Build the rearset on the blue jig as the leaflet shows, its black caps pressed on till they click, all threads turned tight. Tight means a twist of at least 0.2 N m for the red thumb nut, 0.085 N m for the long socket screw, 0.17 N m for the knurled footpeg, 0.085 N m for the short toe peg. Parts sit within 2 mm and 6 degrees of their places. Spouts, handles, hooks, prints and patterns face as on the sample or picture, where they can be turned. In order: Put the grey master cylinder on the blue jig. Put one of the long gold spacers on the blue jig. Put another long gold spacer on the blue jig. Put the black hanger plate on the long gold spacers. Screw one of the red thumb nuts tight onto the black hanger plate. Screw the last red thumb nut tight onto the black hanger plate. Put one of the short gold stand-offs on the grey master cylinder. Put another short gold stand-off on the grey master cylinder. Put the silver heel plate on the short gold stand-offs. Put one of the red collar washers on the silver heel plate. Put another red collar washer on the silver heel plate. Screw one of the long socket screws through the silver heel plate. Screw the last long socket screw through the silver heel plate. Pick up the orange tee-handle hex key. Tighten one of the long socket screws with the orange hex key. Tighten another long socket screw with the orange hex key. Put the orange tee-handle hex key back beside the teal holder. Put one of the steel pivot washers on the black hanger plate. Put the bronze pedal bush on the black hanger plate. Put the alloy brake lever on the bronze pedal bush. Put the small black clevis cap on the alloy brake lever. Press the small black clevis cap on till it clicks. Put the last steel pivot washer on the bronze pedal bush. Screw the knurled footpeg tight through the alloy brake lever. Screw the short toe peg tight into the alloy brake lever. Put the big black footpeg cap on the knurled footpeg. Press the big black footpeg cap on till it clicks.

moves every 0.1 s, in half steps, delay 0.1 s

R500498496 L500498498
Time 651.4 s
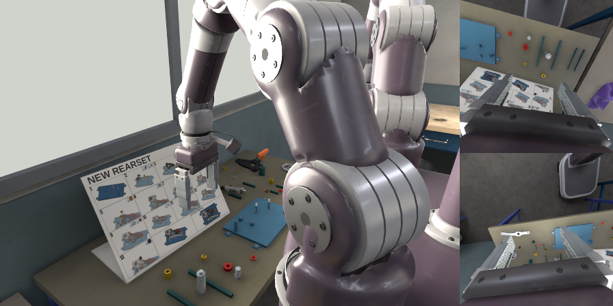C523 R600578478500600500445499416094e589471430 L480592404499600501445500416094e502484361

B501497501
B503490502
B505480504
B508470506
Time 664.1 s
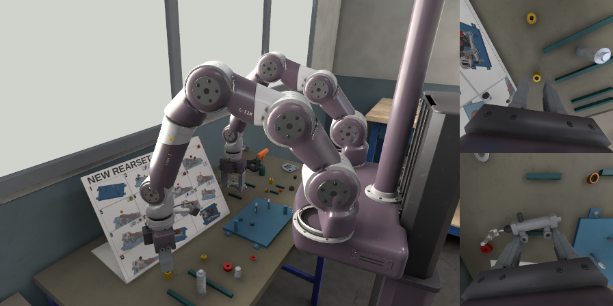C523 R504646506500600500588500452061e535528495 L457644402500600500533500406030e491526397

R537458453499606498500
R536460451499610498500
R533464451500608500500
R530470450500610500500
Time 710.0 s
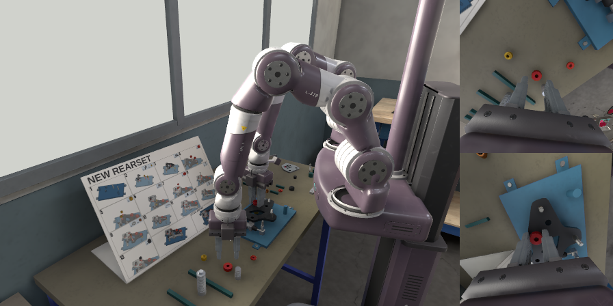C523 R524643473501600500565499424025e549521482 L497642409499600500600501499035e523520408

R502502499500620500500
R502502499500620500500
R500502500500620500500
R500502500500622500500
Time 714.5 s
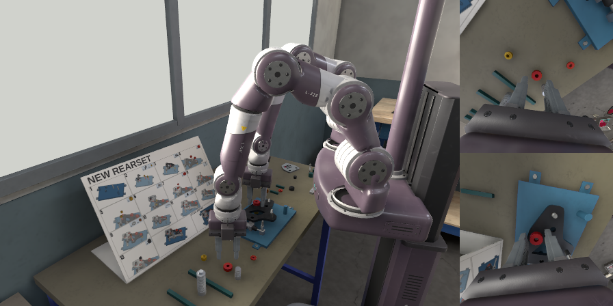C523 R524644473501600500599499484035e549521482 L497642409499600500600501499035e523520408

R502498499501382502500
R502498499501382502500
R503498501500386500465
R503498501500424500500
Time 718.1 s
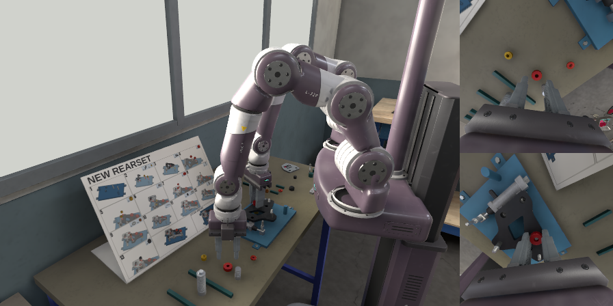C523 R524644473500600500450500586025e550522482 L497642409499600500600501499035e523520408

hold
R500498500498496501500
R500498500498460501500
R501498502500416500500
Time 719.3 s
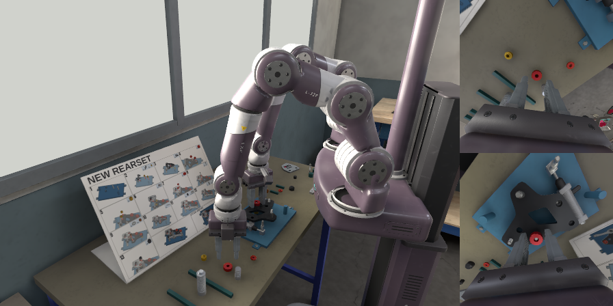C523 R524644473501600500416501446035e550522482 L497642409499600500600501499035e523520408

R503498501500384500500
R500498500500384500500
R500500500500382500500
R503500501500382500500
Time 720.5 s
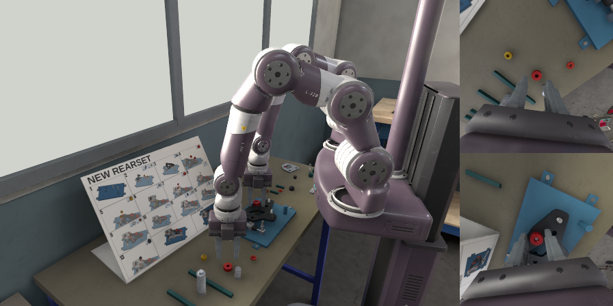C523 R524644473501600500600499506035e550522482 L497642409499600500600501499035e523520408

R502498499500384500500
R502498499500388500465
R501498502500424500500
R501500502498468501500
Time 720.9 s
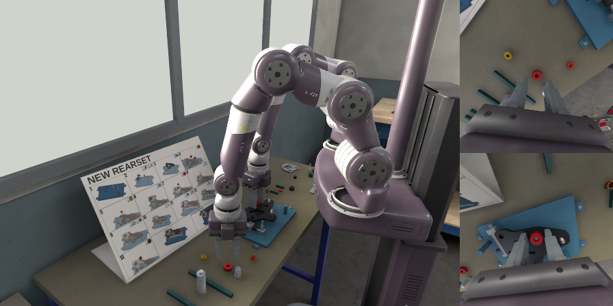C523 R524644473501600500560499580030e550522482 L497642409499600500600501499035e523520408

hold
R501500502501504502500
R501500502501540502500
R501500502500586500500
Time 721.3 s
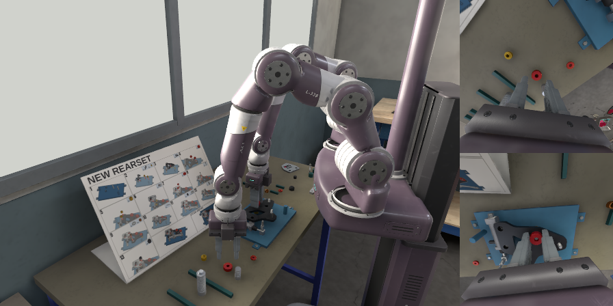C523 R524644473501600500549500587025e550522482 L497642409499600500600501499035e523520408

R501500502500612500500
R501500502500618500500
R501500502500618500500
R501500502500618500500
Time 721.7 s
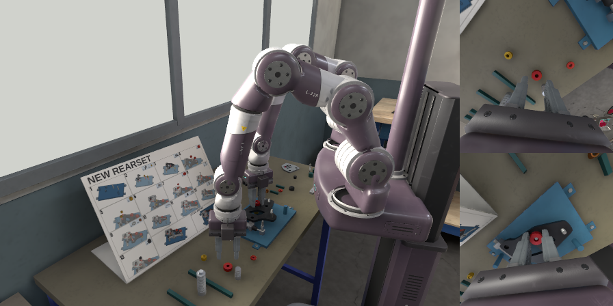C523 R524644473501600500595499532025e550522482 L497642409499600501600501499035e523520408

R501500502500616500500
R503500501500618500500
R503500501500618500500
R503500501500618500500
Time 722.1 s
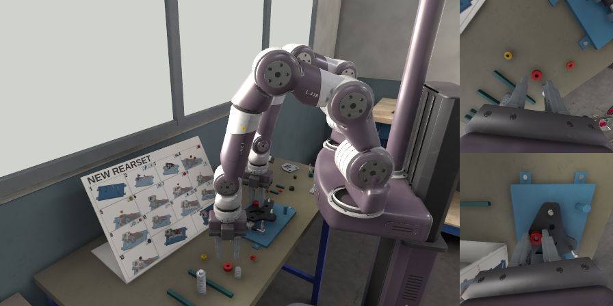C523 R524644473500600500585499448025e550522482 L497642409499600500600501499035e523520408

R503500501500616500500
R503500501500616500500
R503500501500616500500
R503500501500618500500
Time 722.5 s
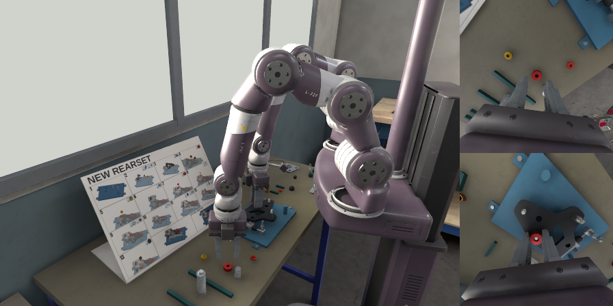C523 R524644473500600500514500401025e550522482 L497642409499600500600501499035e523520408

R503500501500616500500
R503500501500616500500
R503500501500616500500
R503500501500616500500
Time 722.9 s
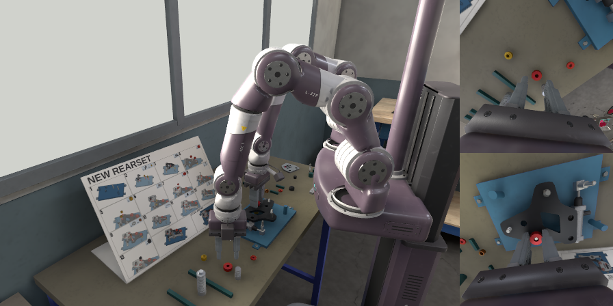C523 R524644473500600500433500426025e550522482 L497642409499600500600501499035e523520408

R502500499500618500500
R502500499500618500500
R502500499500616500500
R502500499500616500500e491498499 Le502500499
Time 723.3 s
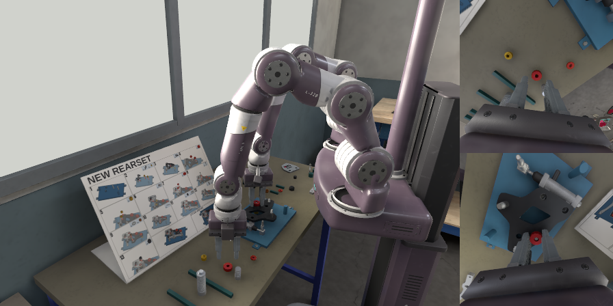C523 R524644473500600500400500504025e550522482 L497642409499600500600501499035e523520408

R502500499500616500500
R502500499500614500500
R500500500498578501500
R500500500498532501500
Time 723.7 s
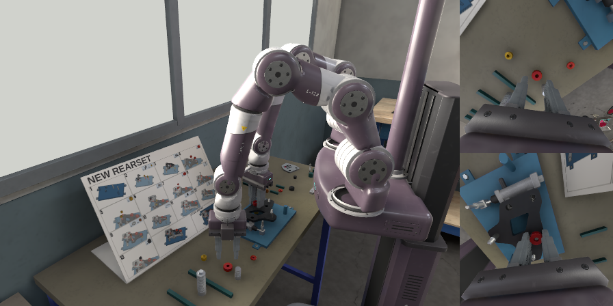C523 R524644473501600500438500578025e549522481 L497642409499600500600501499035e523520408

hold
R500500500500500500500
hold
hold
R503498501500500500500
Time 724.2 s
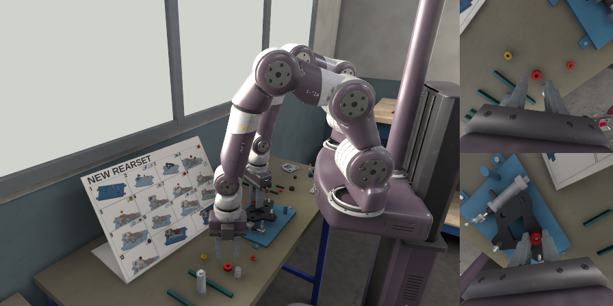C523 R524644473501600500450500586025e549522481 L497642409499600500600501499035e523520408

hold
hold
hold
R503498501500500500510
hold
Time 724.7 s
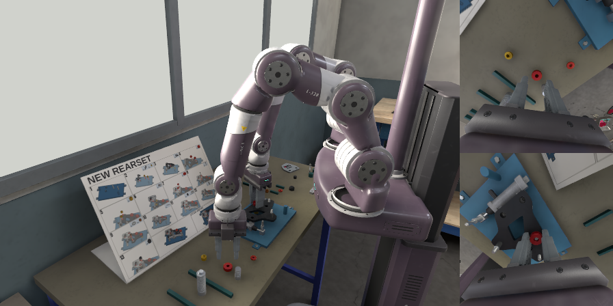C523 R524644473501600500450500586027e549522481 L497642409499600500600501499035e523520408

hold
R500500500500468500500
R500500500500422500500
R502498499498392501500
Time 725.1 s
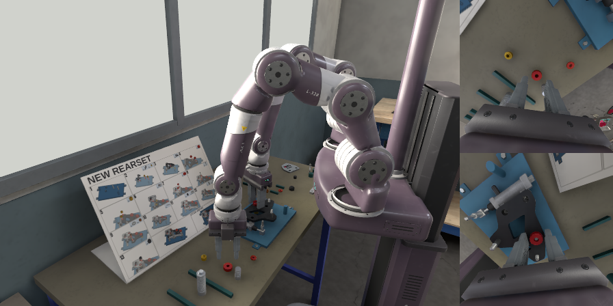C523 R524644473501600500436500577035e549522481 L497642409499600500600501499035e523520408

R503498501498384501500
R503498501500384500500
R501498502500382500500
R501500502500384500500
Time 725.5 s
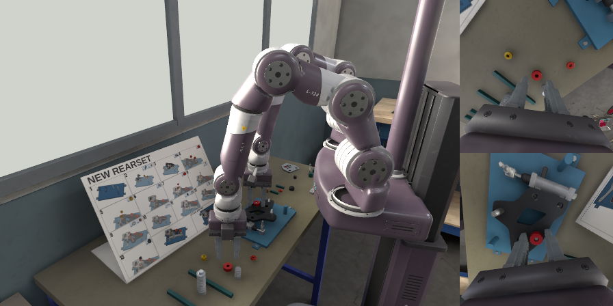C523 R524644473501600500400501501035e549522481 L497642409499600500600501499035e523520408

R503500501498384501500
R502498499498382501500
R503498501500384500500
R503498501500384500500
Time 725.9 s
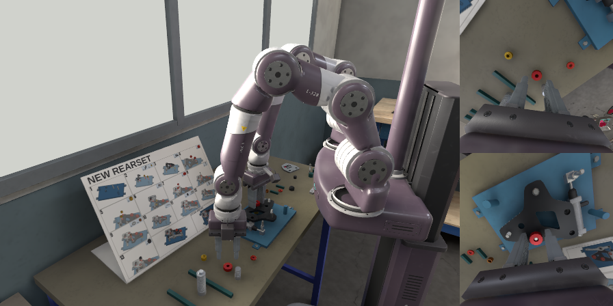C523 R524644473501600500435500424035e549522482 L497642409499600500600501499035e523520408

R503498501500384500500
R503498501500384500500
R502500499500382500500
R502500499500384500500
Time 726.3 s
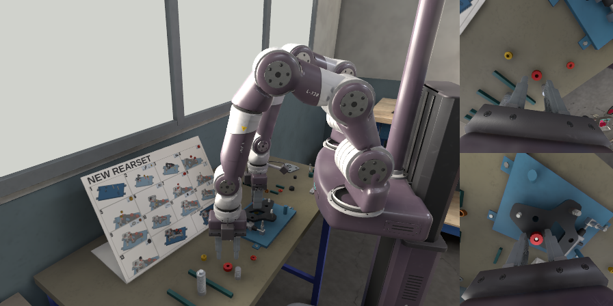C523 R524644473501600500517500401035e549522482 L497642409499600500600501499035e523520408

R503498501500384500500
R503498501500384500500
R503498501498384501500
R503498501498382501500
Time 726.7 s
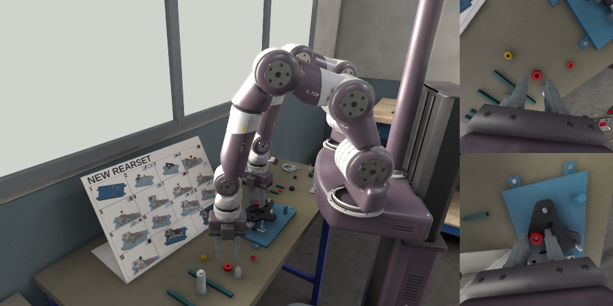C523 R524644473501600500586499449035e549522481 L497642409499600500600501499035e523520408

R501498502501384502500
R501500502501384502500
R503500501500384500500
R503498501500382500500
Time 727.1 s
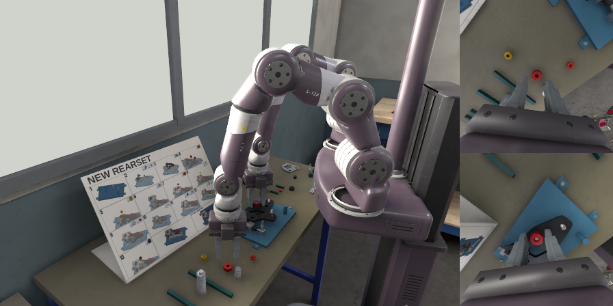C523 R524644473500600500594500533035e549522482 L497642409499600500600501499035e523520408

R503498501500384500465
R503498501500414500500
R502498499500460500500
hold
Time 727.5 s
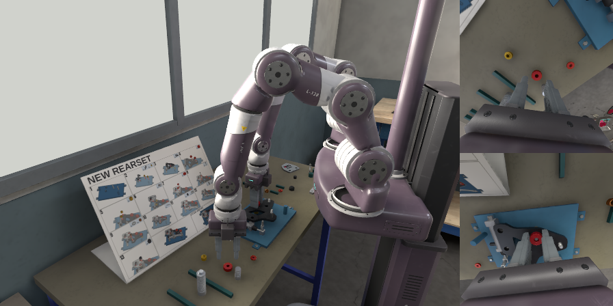C523 R524644473501600500549499587025e549522482 L497642409499600500600501499035e523520408

hold
R503498501500532500500
R503498501500578500500
R503498501500608500500
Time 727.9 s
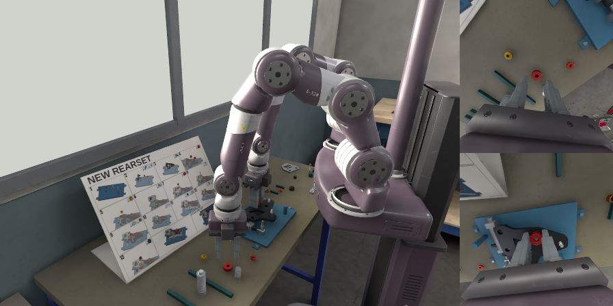C523 R524644473501600500562499578025e549522481 L497642409499600500600501499035e523520408

R502498499500616500500
R502500499500618500500
R502500499500616500500
R502498499500616500500
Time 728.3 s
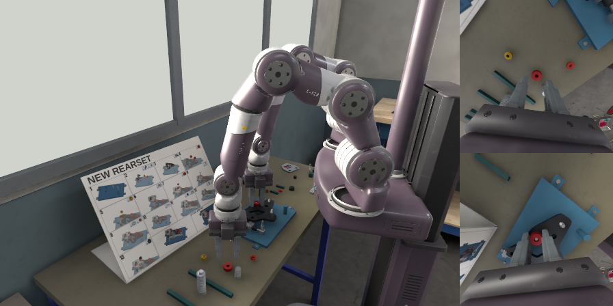C523 R524644473501600500600499503025e549522482 L497642409499600500600501499035e523520408

R502498499500616500500
R502498499500618500500
R500498500500616500500
R500498500500616500500
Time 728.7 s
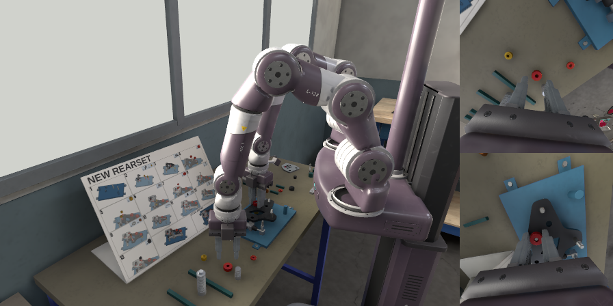C523 R524644473500600500567500426025e549522482 L497642409499600500600501499035e523520408

R500498500500618500500
R500498500500616500500
R500498500500618500500
R500498500500618500500
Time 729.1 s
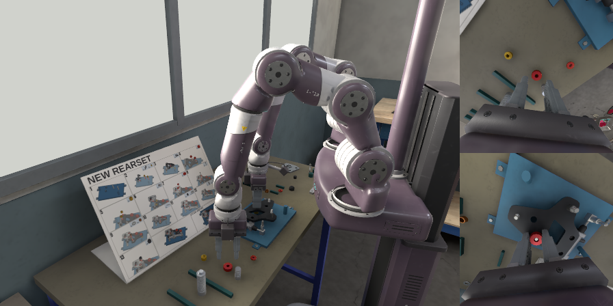C523 R524644473501600500486500401025e549522481 L497642409499600500600501499035e523520408

R501498502500616500500
R501498502500616500500
R501498502500616500500
R501498502500616500500
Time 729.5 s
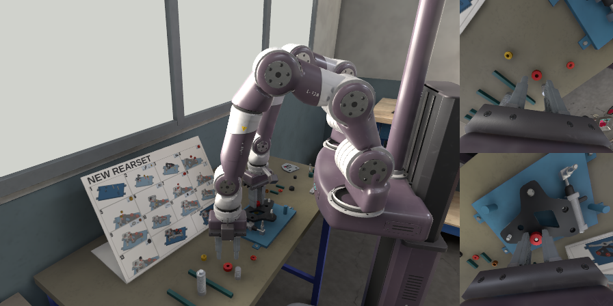C523 R524644473501600500415500447025e549522482 L497642409499600501600501499035e523520408

R501500502500616500500
R501500502502616499500
R501500502502618499500
R503498501500616500500
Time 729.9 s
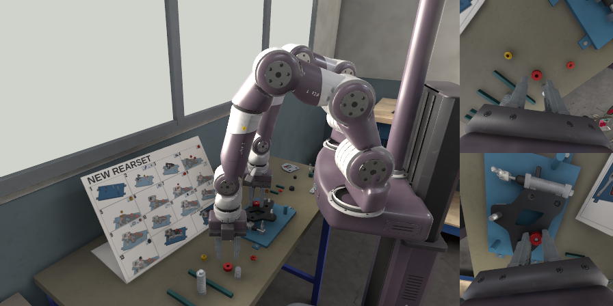C523 R524645473501600500405501532025e549522482 L497642409499600501600501499035e523520408

R503498501500616500500
R503498501500588500500
R503498501500540500500
hold
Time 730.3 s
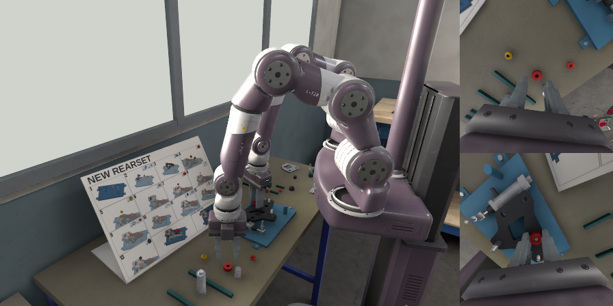C523 R524645473501600500448501586025e549522482 L497642409499600500600501499035e523520408

hold
R503498501500498500510
hold
R503498501500500500500
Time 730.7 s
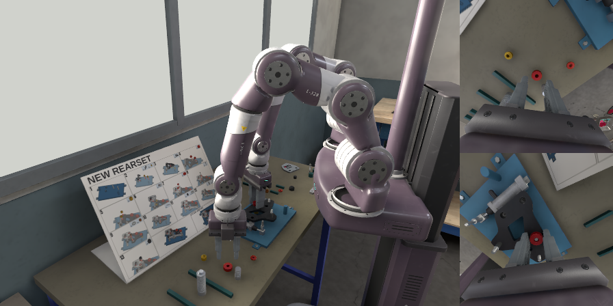C523 R524645473501600500449501586035e549522482 L497642409499600500600501499035e523520408

hold
R500500500500490500500
R500500500500446500500
R503498501500404500500
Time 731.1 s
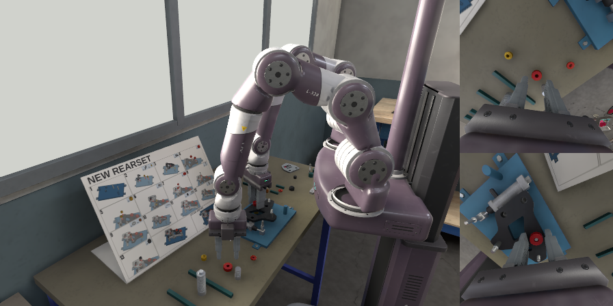C523 R524645473501600500443501582035e549522481 L497642409499600500600501499035e523520408

R503498501500386500500
R503498501498384501500
R503498501498386501500
R503498501500384500500
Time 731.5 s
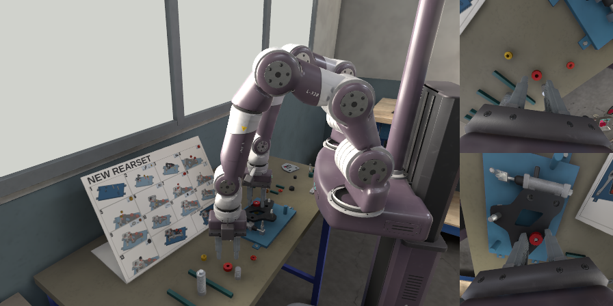C523 R524644473501600500401501512035e549522481 L497642409499600500600501499035e523520408

R503500501500384500500
R503500501500382500500
R503498501500384500500
R503498501500384500500
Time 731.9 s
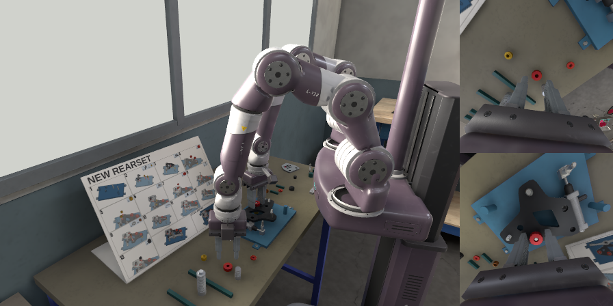C523 R524645473501600500427501432035e549522481 L497642409499600500600501499035e523520408

R503498501498384501500
R503498501498382501500
R503498501500384500500
R502500499500384500500
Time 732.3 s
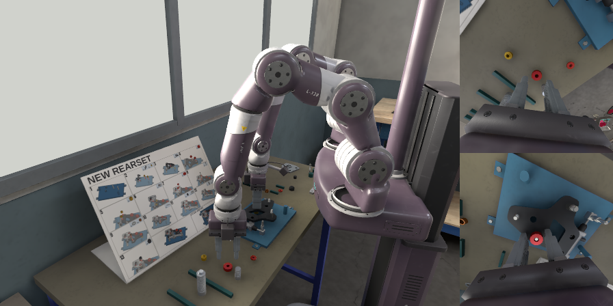C523 R524644473501600499506499400035e549522482 L497642409499600500600501499035e523520408

R502500499500384500500
R501498502501384502500
R501498502501382502500
R503498501500384500500
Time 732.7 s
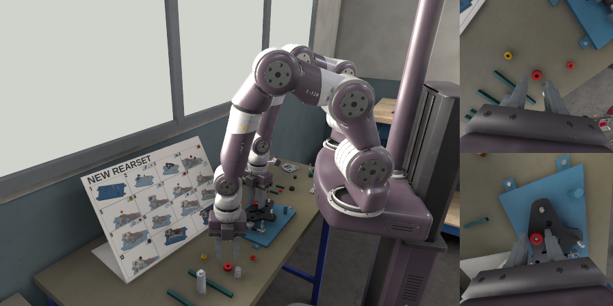C523 R524645473500600500580500440035e549522482 L497642409499600500600501499035e523520408

R503498501500382500500
R503498501500384500500
R503498501500384500500
R502498499500384500500
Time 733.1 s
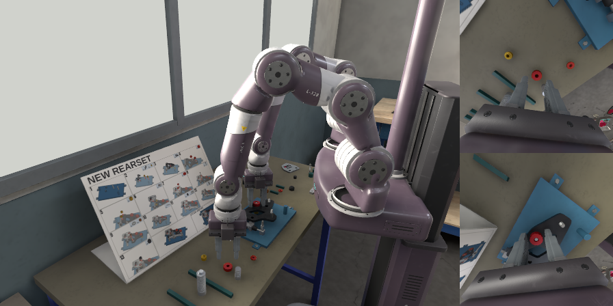C523 R524645473501600500597499524035e549522482 L497642409499600500600501499035e523520408

R500498500500384500500
R503500501498394501465
R503500501498438501500
R503498501501478502500
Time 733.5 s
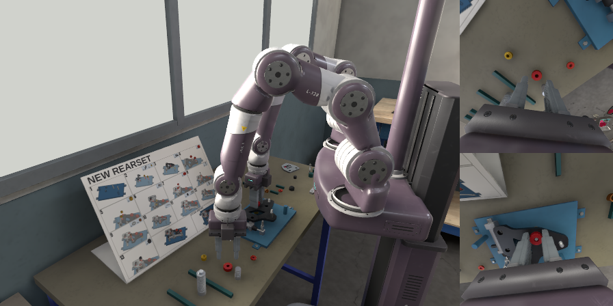C523 R524644473501600500552500585025e549522482 L497642409499600500600501499035e523520408

hold
R503498501500512500500
R503498501500552500500
R503500501500590500500
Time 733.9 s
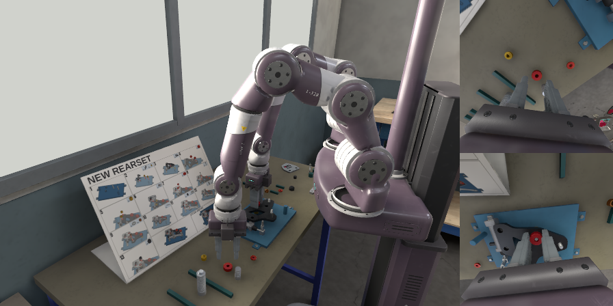C523 R524644473500600500556500583025e549522481 L497642409499600500600501499035e523520408

R503500501500608500500
R502498499500612500500
R502498499500612500500
R502498499500612500500
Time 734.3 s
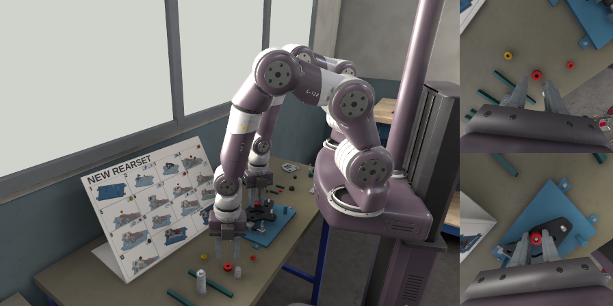C523 R524645473500600500598500518025e549522481 L497642409499600500600501499035e523520408

R502498499500612500500
R503500501500612500500
R503500501500612500500
R501500502500612500500
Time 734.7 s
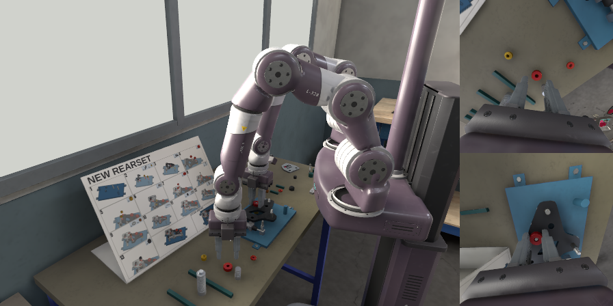C523 R524645473501600500579500439025e549522482 L497642409499600500600501499035e523520408

R500500500500612500500
R500500500500612500500
R500500500500612500500
R501500502500612500500
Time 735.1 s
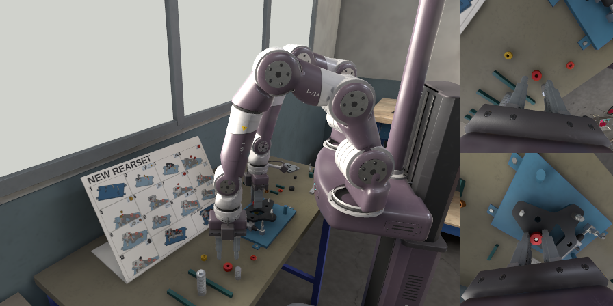C523 R524645473501600500508500400025e549522482 L497642409499600500600501499035e523520408

R501500502500612500500
R501498502500612500500
R501498502500612500500
R501498502500612500500
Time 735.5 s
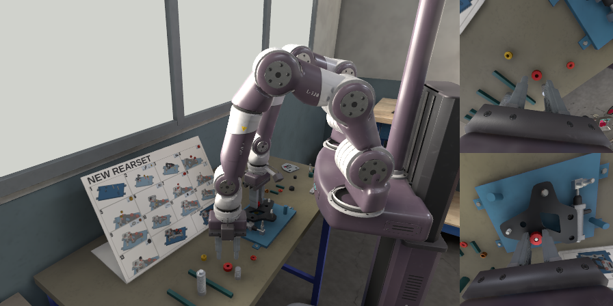C523 R524645473501600500431500428025e549522482 L497642409499600501600501499035e523520408

R501498502500612500500
R501498502502610499500
R503500501502614499500
R502500499501604502500
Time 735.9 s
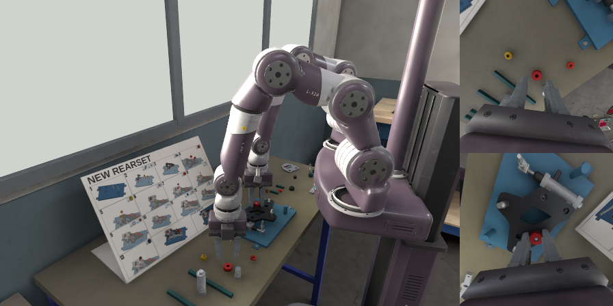C523 R524645473501600500400501502026e549522482 L497642409499600500600501499035e523520408

R502498499501564502500
R500498500500522500500
hold
hold
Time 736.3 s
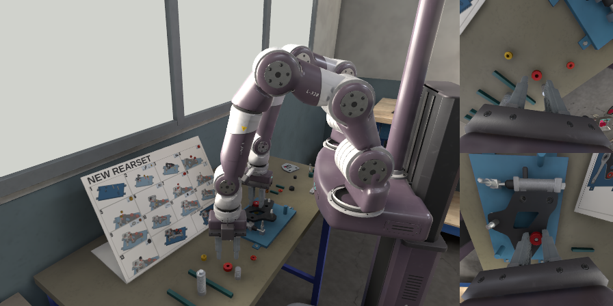C523 R524645473501600500408501540025e549522481 L497642409499600500600501499035e523520408

R503498501500536500500
R503498501500570500500
R503498501500584500500
R503498501501580502500
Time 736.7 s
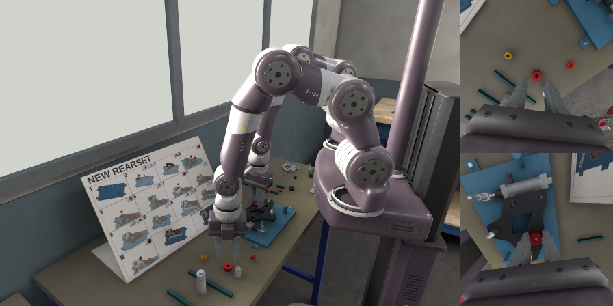C523 R524645473501600500426501567026e549522481 L497642409499600500600501499035e523520408

R503500501501550502500
R503500501500518500500
hold
hold
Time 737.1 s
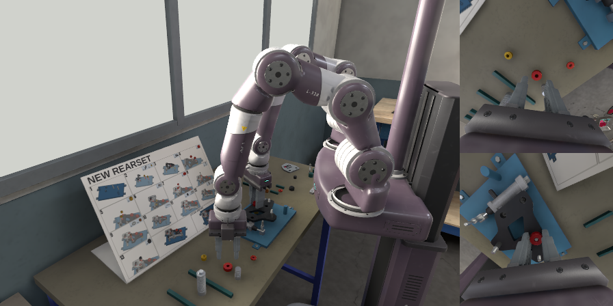C523 R524645473500600500449500586025e549522481 L497642409499600500600501499035e523520408

R503498501500502500510
hold
hold
hold
R500500500500474500500
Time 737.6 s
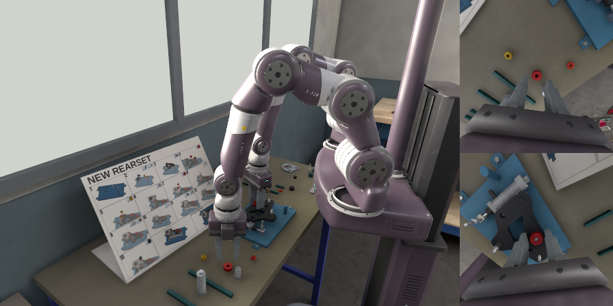C523 R524645473501600500450500586035e549522481 L497642409499600500600501499035e523520408

R500500500500430500500
R503498501498398501500
R503498501498388501500
R503498501500414500465
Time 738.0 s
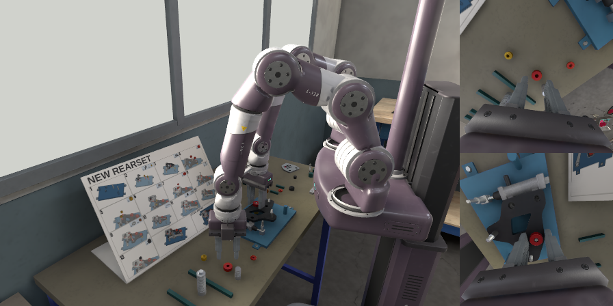C523 R524645473501600500417501556035e549522482 L497642409499600500600501499035e523520408

R503498501500458500500
hold
hold
R503498501500514500500
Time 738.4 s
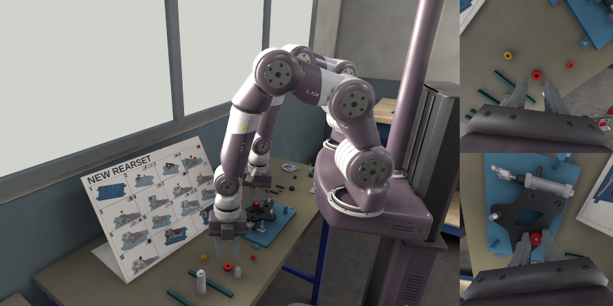C523 R524645473501600500402501520025e549522482 L497642409499600500600501499035e523520408

R503498501500540500500
R502498499500560500500
R502498499500568500500
R501498502500552500500
